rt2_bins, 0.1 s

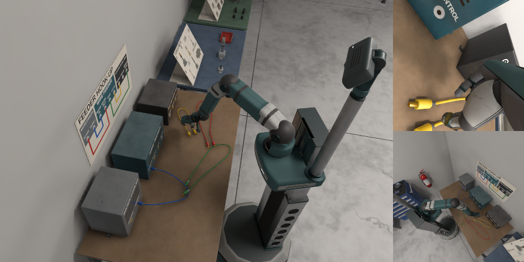R 423 -488 917, -17 -30 -94, 88 -48 0, 21, tips 15 22 124, 15 72 126, 6 44 74. Base. Camera 632 884 2438, -13 -65 -75, -99 15 4

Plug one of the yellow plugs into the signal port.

0 128 128 128 128 128 128 198 128 128 128 128 128 128 128 128 128 128 128 128
